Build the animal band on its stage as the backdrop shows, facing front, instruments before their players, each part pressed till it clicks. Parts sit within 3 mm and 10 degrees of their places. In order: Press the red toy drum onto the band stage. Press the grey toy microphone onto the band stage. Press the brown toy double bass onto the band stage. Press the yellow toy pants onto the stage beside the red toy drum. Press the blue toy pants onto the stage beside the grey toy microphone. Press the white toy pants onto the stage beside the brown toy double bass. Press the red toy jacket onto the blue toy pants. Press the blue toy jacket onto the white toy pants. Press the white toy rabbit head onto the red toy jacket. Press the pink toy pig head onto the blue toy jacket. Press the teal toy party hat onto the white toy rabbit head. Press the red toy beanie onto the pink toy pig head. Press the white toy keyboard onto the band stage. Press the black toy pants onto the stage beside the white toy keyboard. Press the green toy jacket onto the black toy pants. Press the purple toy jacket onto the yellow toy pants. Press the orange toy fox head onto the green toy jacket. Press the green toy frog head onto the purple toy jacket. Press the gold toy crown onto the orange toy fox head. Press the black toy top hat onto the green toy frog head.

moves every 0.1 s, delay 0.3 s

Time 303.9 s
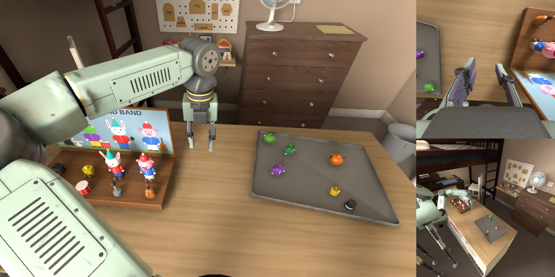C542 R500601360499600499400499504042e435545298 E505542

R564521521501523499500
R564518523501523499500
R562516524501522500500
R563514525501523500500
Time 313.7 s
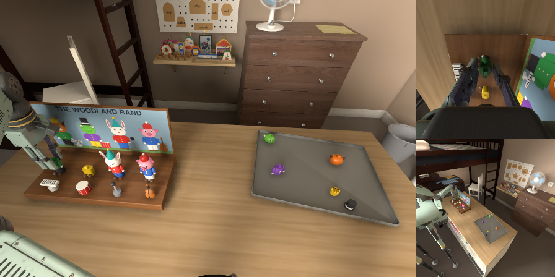C542 R379616359500600500509500600033e418568279 E505542

R530473496500497500500
R546476495500497500500
R557479494500497500500
R566481493500497499503
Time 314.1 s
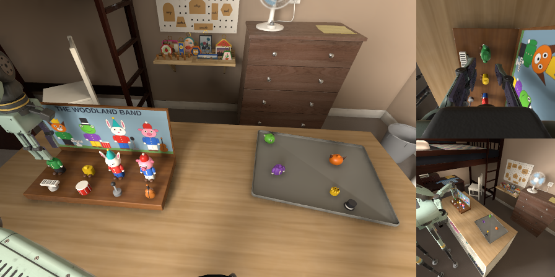C542 R384603359500600500508500600040e419561278 E505542

R567485493500497499500
R567489495499497499500
R569492496499497499500
R569495497500497499500
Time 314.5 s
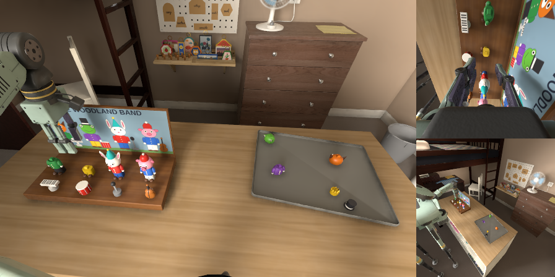C542 R409594356499600501503499600042e418556269 E505542

R567500498500497498500
R569505499
R568508500499498499500
R569512501500497499500
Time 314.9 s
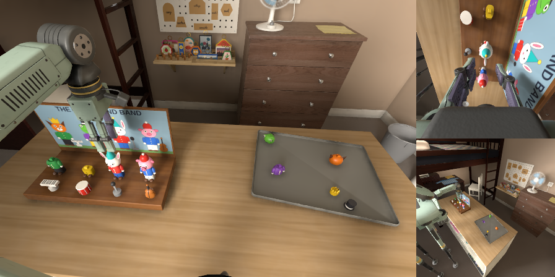C542 R434592354498600501499499600043e419552267 E505542

R569518501500496499500
R569522502500497499500
R569525503500497499500
R569526504500497499500
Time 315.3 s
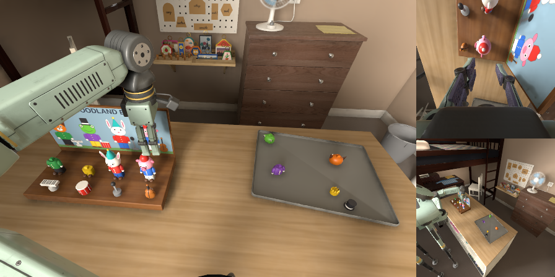C542 R466596354499600500495500600043e421549275 E505542

R569526505500497499500
R569525507500497499500
R568523507500497499500
R568520507501497499500
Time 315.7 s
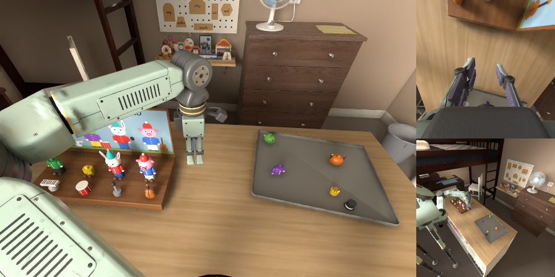C542 R496606355499600500490500600043e429549291 E505542

R568518508501497499500
R568515510
R567513511500498499500
R565511510501497499500
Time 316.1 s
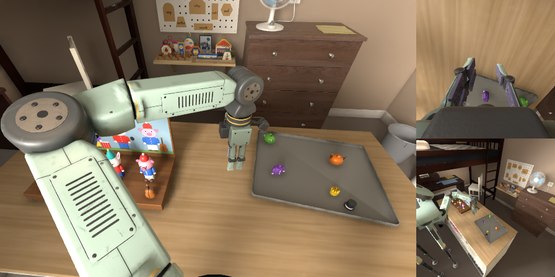C542 R521615357499600500486500599043e444549311 E505542

R555509509501497499500
R541506508501497499500
R528504506
R515502503
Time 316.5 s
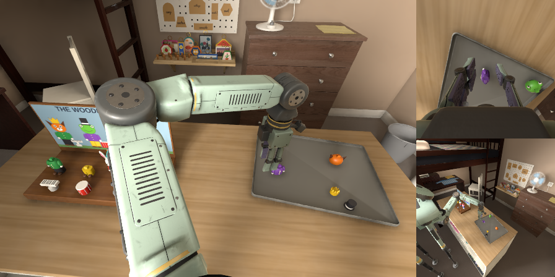C542 R552621361499600500482500598043e466551327 E505542

R505501501
hold
hold
R501506501
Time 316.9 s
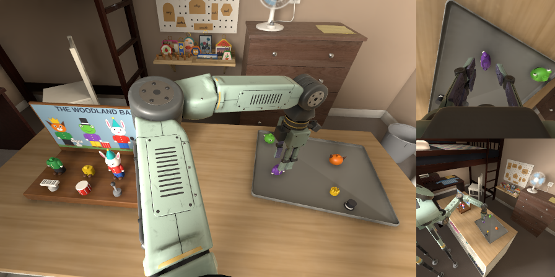C542 R562622363499600500480500598043e477553332 E505542

R501513500
R501518500
R500518500
R500516500
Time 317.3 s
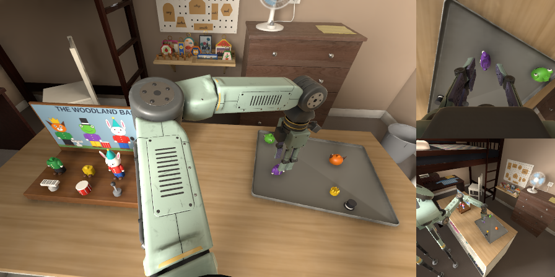C542 R562624363500600500480500598043e478553332 E505542

R500512500500500500472
R500507500
R500503500
hold
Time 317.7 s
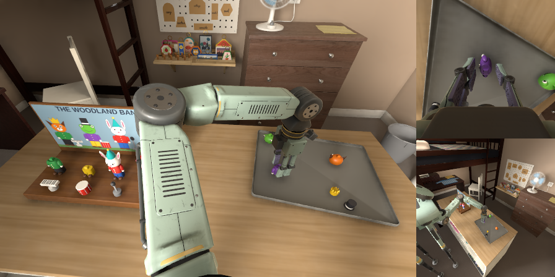C542 R562631363500600500480500598043e478557333 E505542

hold
hold
hold
R500499500
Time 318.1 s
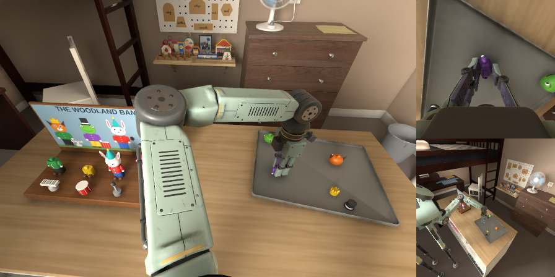C542 R562632363500600500480500598025e478558334 E505542

R500496500
R500488500
R500479500
R500474500
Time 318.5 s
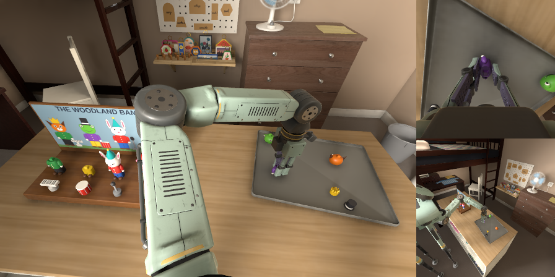C542 R562632363500600500480500598024e478558333 E505542

R500476500
R500485500
hold
hold
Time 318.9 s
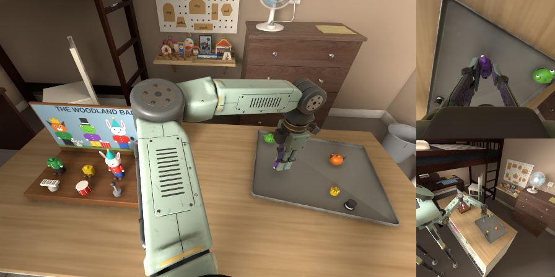C542 R562623363500600500480500598024e478554332 E505542

hold
hold
R493498498
R484496496500501500500
R470493493500502500500
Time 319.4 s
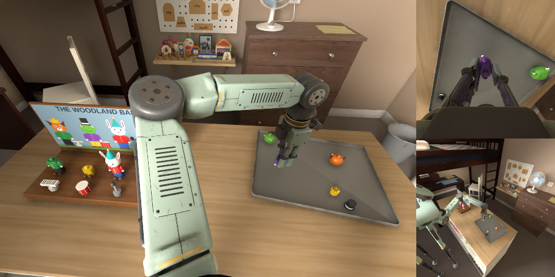C542 R562621363500600500480500598024e478552332 E505542

R456491489500503500500
R445490487499503500500
R437489485499503500500e446503469
R433487484499503500500e444512465
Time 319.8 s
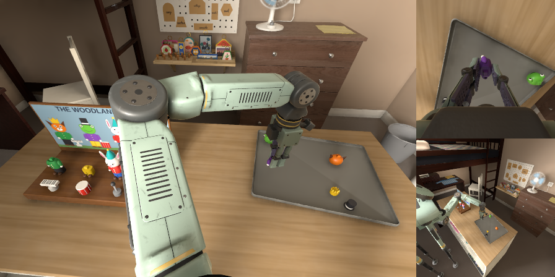C542 R555619361500600501481499598024e471551329 E505542

R434485485499503501500e448509460
R433483486499503501500
R434481486499503501500
R433479486499503501500
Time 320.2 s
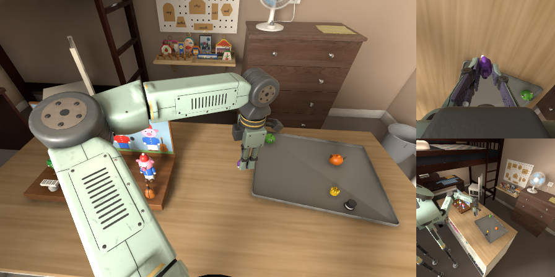C542 R526614355501600500486500599024e448552316 E505542

R433478487500503501500
R433478488500503501500e474495446
R434478488499503500500e480496449
R434479490499503501500
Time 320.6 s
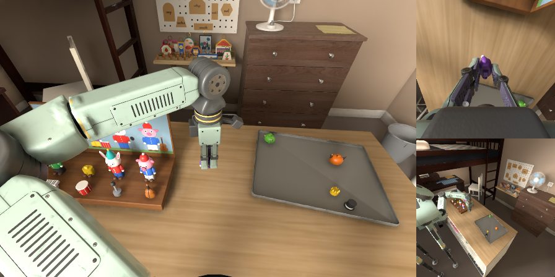C542 R498605349500600500491500600024e429552295 E505542

R432482491499504501500
R432487492499504501500e490504462
R432492493500503500500e494501465
R433499495500503501500e498493468
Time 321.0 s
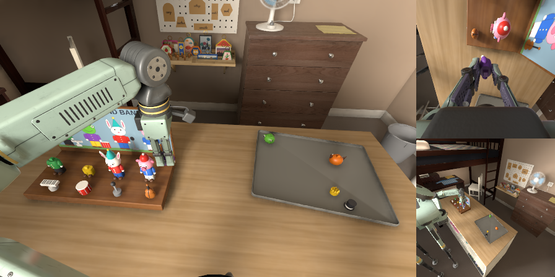C542 R470596344500600500496500600024e420552273 E505542

R431505498500503501500e499494474
R432511502500503501500e498503486
R432519506500503501500
R435527515500503501500
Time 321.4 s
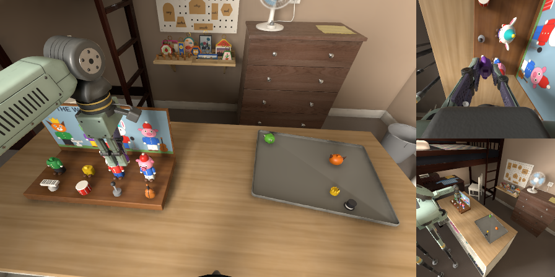C542 R441594341501600500501500600024e417553258 E505542

R442533524500503501500
R460536531500503501500
R477535533501503501500
R491525524
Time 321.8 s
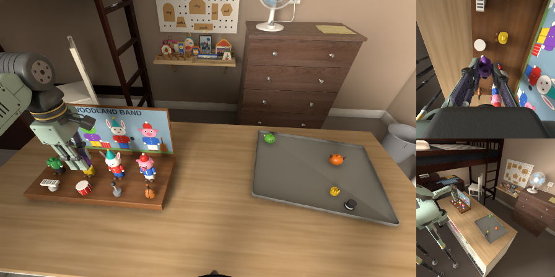C542 R416601344501600500505500600024e415557256 E505542

R498515514
R501508506
hold
hold
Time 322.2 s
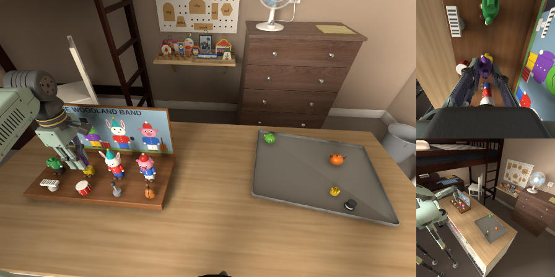C542 R404615356501600500508500600024e415564266 E505542

hold
R500503501
R500506501
R500508500
R500508500
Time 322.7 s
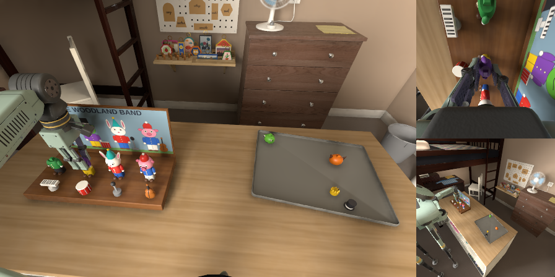C542 R404616357500600500508500600024e415565268 E505542

R500509500
R500509500
R500509500
R499508500
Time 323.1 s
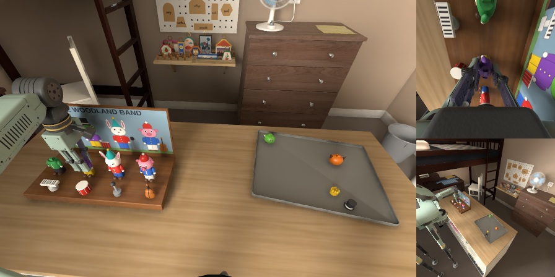C542 R404619357500600500509500600024e415567268 E505542

R499504500
R499500500
R500499500
hold
hold
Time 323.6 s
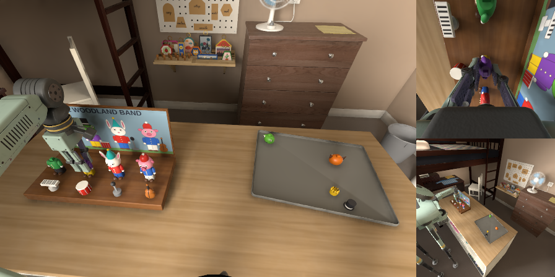C542 R404619357500600500509500600024e415567268 E505542

hold
R499498500500501500510
R499498500500501500506
R500499500
hold
R500498500500500500509
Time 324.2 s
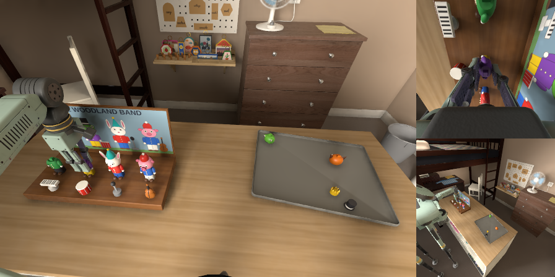C542 R404619357500600500509500600025e415567267 E505542

R500483500
R502467499
R510455498
R521451495499500500521
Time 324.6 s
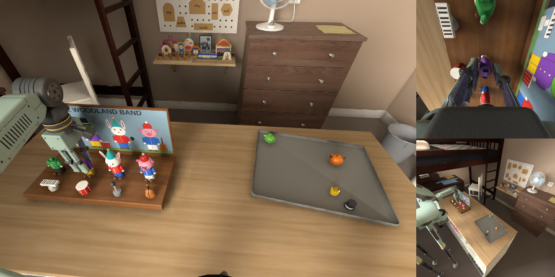C542 R404618357500600500509500600032e415566268 E505542

R536456492
R550463490500501500500
R560476489
R564488489
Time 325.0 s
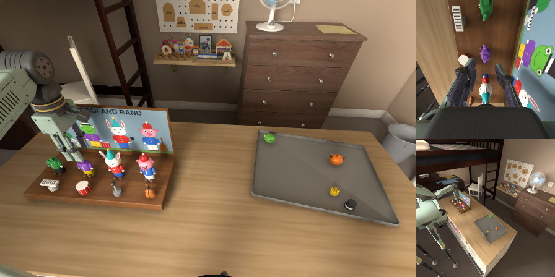C542 R408601356500600500509500600043e417558268 E505542

R567499490499501499500
R569506491
R567513493500501499500
R567518495500501499500
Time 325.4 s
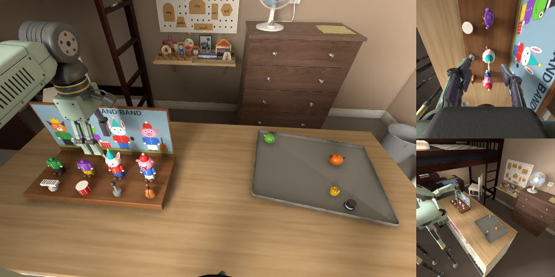C542 R432590351499600501510500599061e418550265 E505542

R568522496
R568525498499501499500
R568527499e513497536
R570528501500501499500
